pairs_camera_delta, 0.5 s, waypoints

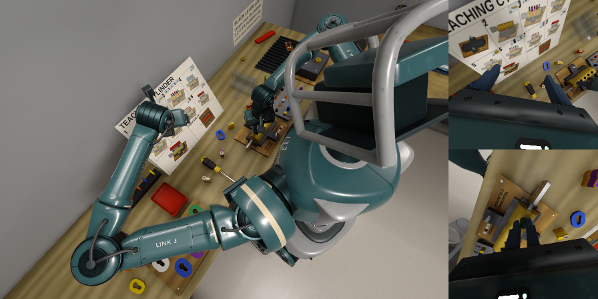R 141 -83 862, 6 46 89, -98 19 -3, 12. L -171 -87 673, -4 -6 100, 98 -20 2, 90. Base. Camera 823, -7 -46 -88

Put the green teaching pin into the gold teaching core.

R: position x=+0 y=+5 z=+11 rotation rx=-0.4 ry=+0.6 rz=-0.3 grip=-12 | L: position x=+1 y=+0 z=+0 rotation rx=-0.2 ry=-0.1 rz=-0.4 | base forward=+0 left=+0 turn_left=+0.0
